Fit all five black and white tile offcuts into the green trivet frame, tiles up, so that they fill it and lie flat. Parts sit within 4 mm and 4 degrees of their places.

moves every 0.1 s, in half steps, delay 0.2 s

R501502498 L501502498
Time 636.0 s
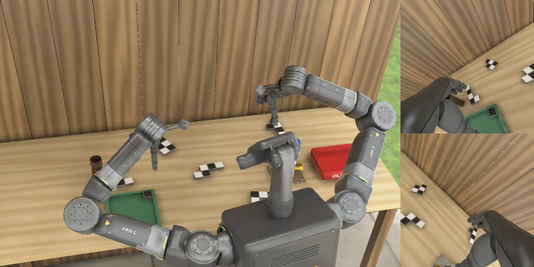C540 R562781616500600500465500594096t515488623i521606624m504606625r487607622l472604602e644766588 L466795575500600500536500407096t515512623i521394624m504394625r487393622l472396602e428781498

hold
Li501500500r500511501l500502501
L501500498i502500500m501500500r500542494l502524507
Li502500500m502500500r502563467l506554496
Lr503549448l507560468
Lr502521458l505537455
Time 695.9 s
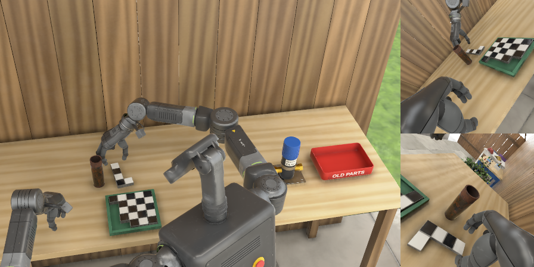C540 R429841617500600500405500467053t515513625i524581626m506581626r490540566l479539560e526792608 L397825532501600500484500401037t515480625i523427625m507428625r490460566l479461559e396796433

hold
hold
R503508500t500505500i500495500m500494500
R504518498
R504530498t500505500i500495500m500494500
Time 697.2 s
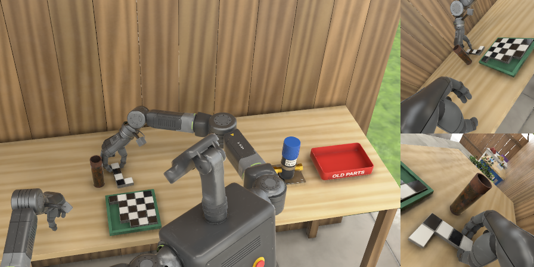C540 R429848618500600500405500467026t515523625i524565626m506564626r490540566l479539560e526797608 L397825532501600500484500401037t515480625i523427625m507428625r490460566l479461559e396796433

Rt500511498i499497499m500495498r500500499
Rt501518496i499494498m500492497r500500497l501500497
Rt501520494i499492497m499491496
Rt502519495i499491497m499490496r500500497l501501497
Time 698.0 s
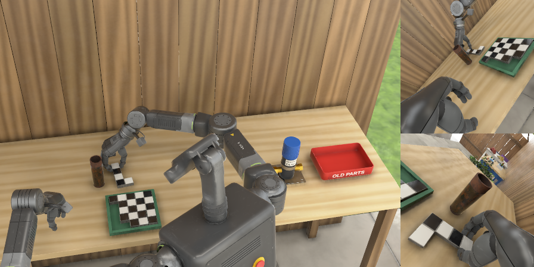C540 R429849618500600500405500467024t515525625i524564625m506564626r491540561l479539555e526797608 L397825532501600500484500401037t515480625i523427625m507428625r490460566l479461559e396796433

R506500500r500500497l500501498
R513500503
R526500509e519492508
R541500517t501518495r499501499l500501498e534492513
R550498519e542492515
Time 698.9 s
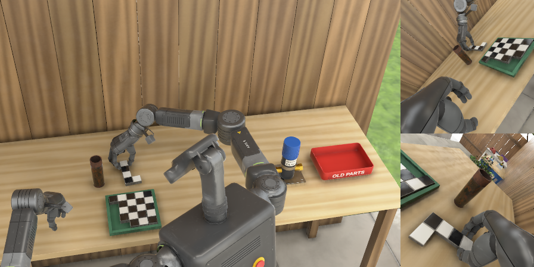C540 R439848621500600500405500468024t516525625i524564625m506564626r490541557l478541551e536796612 L397825532501600500484500401037t515480625i523427625m507428625r490460566l479461559e395796433

Rr500502499l500501500
hold
hold
Rt500514497i499494499m500493498
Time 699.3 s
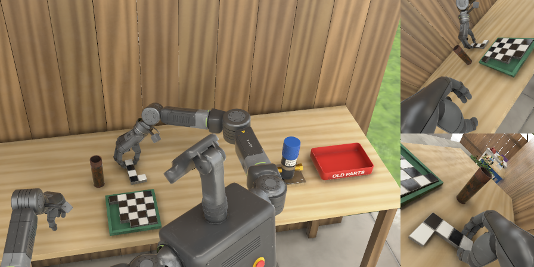C540 R441848622500600500405500467024t516525625i524564625m506564626r490543556l478542551e538796612 L397825532501600500484500401037t515480625i523427625m507428625r490460566l479461559e396796433

Rt500505499i500498499m500498499
Rt500499500i500501500m500501500r500499500
Rt500499500i500501500
Rt500498500i500502500m500502500
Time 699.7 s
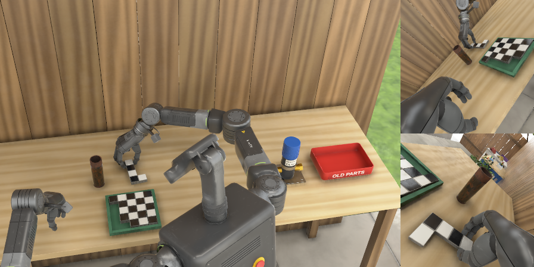C540 R441848622500600500405500467027t516523625i524566625m506565626r490543556l478542551e538796612 L397825532501600500484500401037t515480625i523427625m507428625r490460566l479461559e396796433

Rt500498500i500502500m500502500
Rt500495500i500506500m500507500r500500501l500499501
Rt500491500i500511500m500512500r500499502l500498503
Rt500491500i500512500m500512500r500498506l501498505
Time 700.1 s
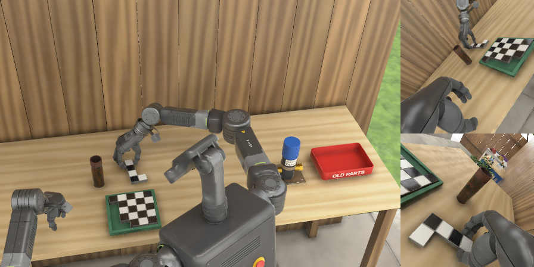C540 R441848622500600500405500467033t516521625i524569625m506569626r490542556l478542551e538796612 L397825532501600500484500401037t515480625i523427625m507428625r490460566l479461559e396796433

Rt500495500r500499504l501499503
Rm500503499r500498504l501498503
Rr500498503l501499503
Rr500499503
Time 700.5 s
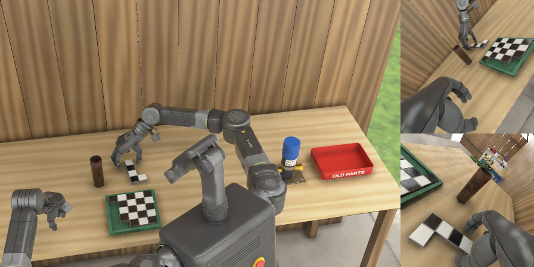C540 R441848622500600500405500467052t515513625i524580625m506580626r490540561l479539556e538796612 L397825532501600500484500401037t515480625i523427625m507428625r490460566l479461559e396796433

hold
R503498500r500501501l500500501
R503488500r500501501l500500501
R504476495r500501501l500500501
R507458482r500500501
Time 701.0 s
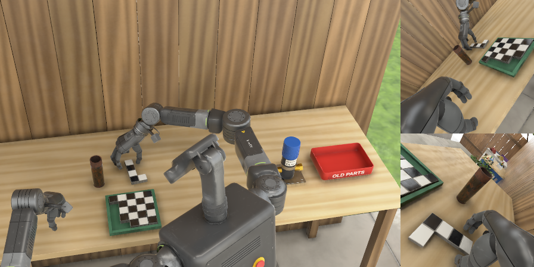C540 R441848622500600500405500467052t515513625i524580625m506580625r490540565l479539559e538795612 L397825532501600500484500401037t515480625i523427625m507428625r490460566l479461559e396796433

R514450465
R520462452
R523488446e527480505
R518508457e519490503
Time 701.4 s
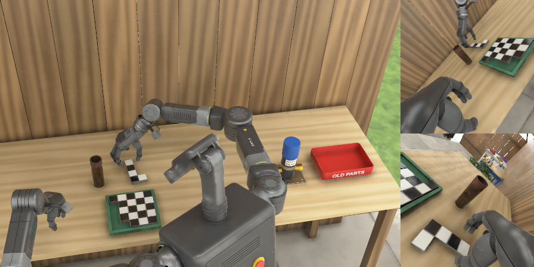C540 R443840618500600500405500467052t515513625i524580625m506580625r490540566l479539559e541791613 L397825532501600500484500401037t515480625i523427625m507428625r490460566l479461559e396796433

R511514475e509496502
R505510491
hold
R501500498
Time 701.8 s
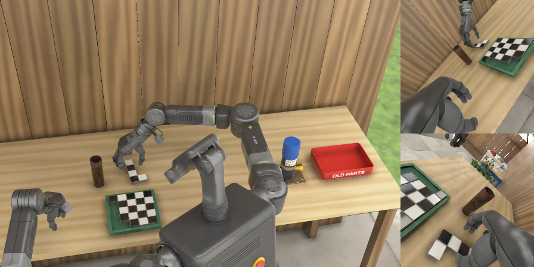C540 R445841611500600500405500467052t515513625i524580625m506580625r490540566l479539559e544790613 L397825532501600500484500401037t515480625i523427625m507428625r490460566l479461559e395796434

hold
hold
hold
R503510500t500503500i500497500m500498500
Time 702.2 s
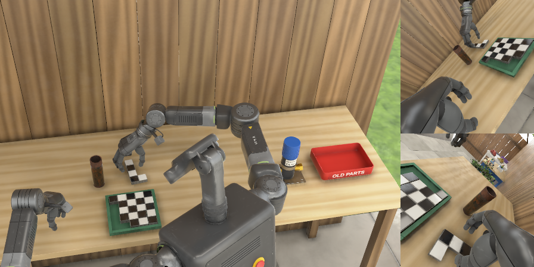C540 R445841611500600500405500467052t515513625i524580625m506580625r490540566l479539559e544790613 L397825532501600500484500401037t515480625i523427625m507428625r490460566l479461559e395796434

R503518500t500505500i500495500m500495500
R503530500500502500500t499505500i500495500
R503534500t499505499i500495500m500495500
R501530498499502502500t500505499i500495500m500495500
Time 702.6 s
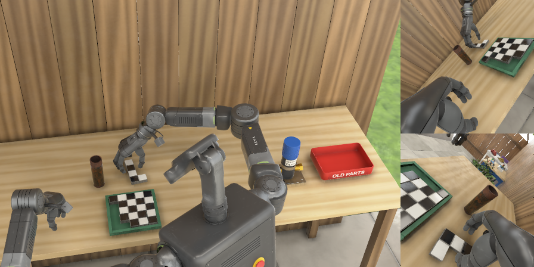C540 R445845611500600500405500468043t515518625i524576625m506576625r490540566l479539559e544791613 L397825532501600500484500401037t515480625i523427625m507428625r490460566l479461559e395796434

R501520498499502502500t500504500i500495500m500496500
R503510500t500503500i500495500m500496500
Rt500503500i500495500m500496500
R503502500t500504500i500495500m500496500
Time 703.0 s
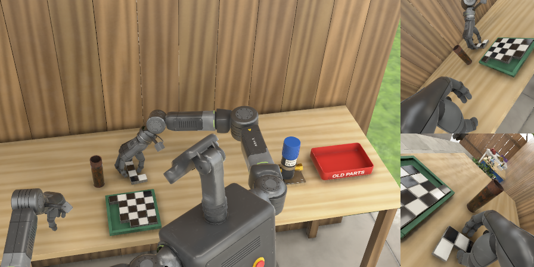C540 R445848611500600500405500469032t515522624i524569625m506570625r490540566l479539559e544794614 L397825532501600500484500401037t515480625i523427625m507428625r490460566l479461559e395796434

Rt500504500i500495500m500496500
Rt500504500i500499500m500496500
Rt500499500m500495500
Rt500504499i499496499m500499499
Rt501511497i499493498m500497498r500501498l500501498
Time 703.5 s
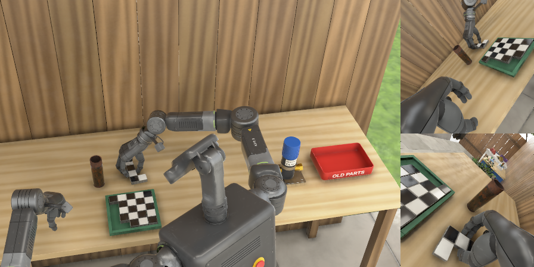C540 R445848611500600500405500469027t515524625i524567626m506566626r490540566l479539559e545794614 L397825532501600500484500401037t515480625i523427625m507428625r490460566l479461559e395796433

Rt501518496i499491498m500495498r500500497l501500497
Rt501518496m500493498l501500497
Ri499491498r500500497l501500498
Ri498490497m499492497r500500497l500500498
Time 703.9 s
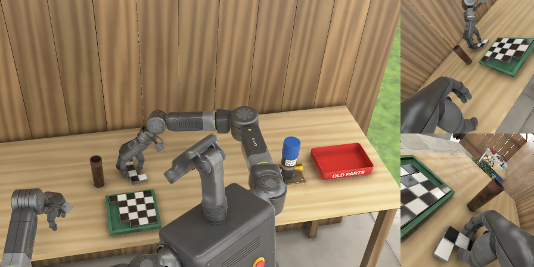C540 R445848611500600500405500469024t515526624i524565626m507566625r491540563l479539557e545794614 L397825532501600500484500401037t515480625i523427625m507428625r490460566l479461559e395796434

Rt502517495l500500498
R501496498r499500497l500500498
R501486498
R504468493r500501497l500501498
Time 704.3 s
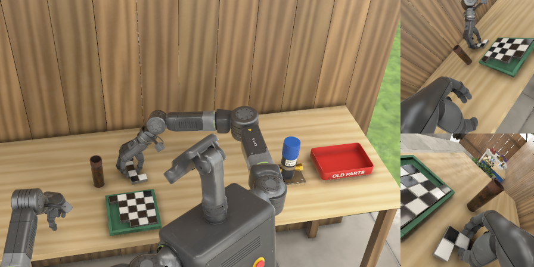C540 R445848611500600500405500469024t515526624i523565626m506566625r490540560l479539554e545794614 L397825532501600500484500401037t515480625i523427625m507428625r490460566l479461559e395796434

R507448482500502500500e504462498
R512440458501504498500
R520442428r499501499l500501499
R523462402500504500500
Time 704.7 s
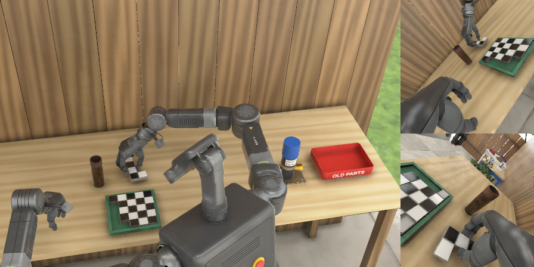C540 R446840608500600500405500470024t515526624i523565626m506565625r491541557l479540552e546788613 L397825532501600500484500401037t515480625i523427625m507428625r490460566l479461559e396796433

R524482389500506500500
R512496384500506500500r500502499l500501499e497466495
R499500384500506500500e474464491
R478500387497506500500e449464486
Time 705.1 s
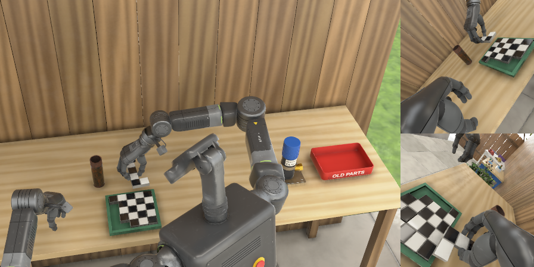C540 R450835588500600501404500473024t515526624i523565626m506565625r490542556l478541551e548781613 L397825532501600500484500401037t515480625i523427625m507428625r490460566l479461559e396796433

R463502392497506500500
R451504400
R450510410500504500500
R455516427500504500500e422490471
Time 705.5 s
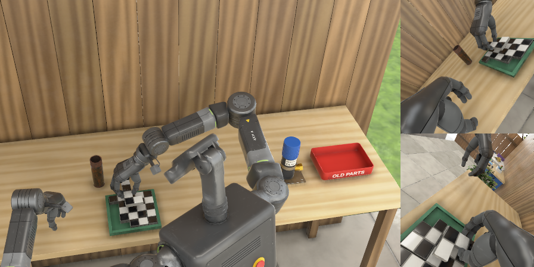C540 R444835567500600500403500476024t515526624i523565626m506565625r490543556l478542551e536776609 L397825532501600500484500401037t515480625i523427625m507428625r490460566l479461559e395796434

R467524446500504500500e441496476
R480526467e463500484
R493524484499502502500e480510493
R498516496e491508498
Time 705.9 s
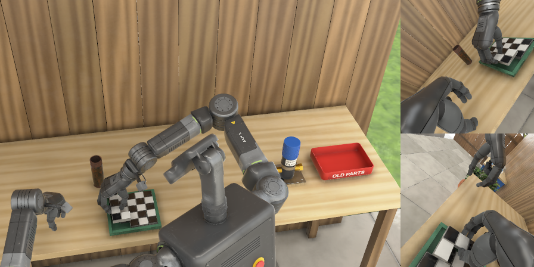C540 R436839555501600500402501479024t515526624i523565626m506565625r490543556l478542551e524775605 L397825532501600500484500401037t515480625i523427625m507428625r490460566l479461559e395796434

hold
hold
R503500500
hold
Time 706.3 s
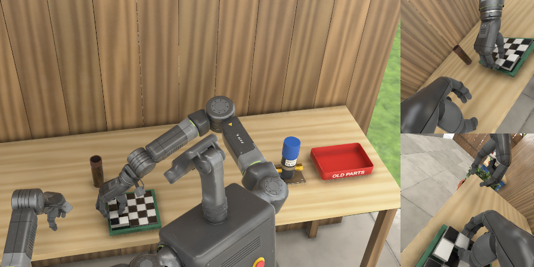C540 R435841555500600500402500479024t515526624i523565626m506565625r490543556l478542551e523776605 L397825532501600500484500401037t515480625i523427625m507428625r490460566l479461559e395796434

hold
R506502500499502502500
R507502498496502502500
R507504498496502502500
R504504498
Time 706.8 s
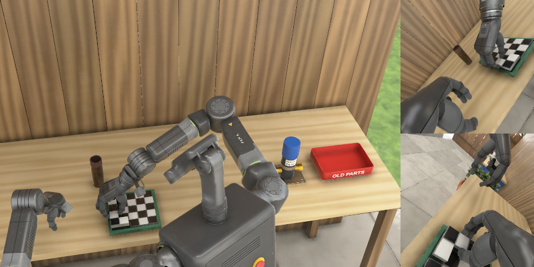C540 R436841555500600499402499480024t515526624i523565626m506565625r490543556l478542551e523777605 L397825532501600500484500401037t515480625i523427625m507428625r490460566l479461559e395796434

R504506498
R501508498
R501508498
R503508500
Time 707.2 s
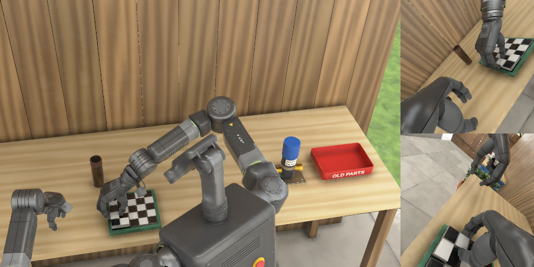C540 R436842555499600498402499480024t515526624i523565626m506565625r490543556l478542551e524778605 L397825532501600500484500401037t515480625i523427625m507428625r490460566l479461559e395796434

R506506502
R508506506501500498500
R503506505503500487500
R496506502505500475500
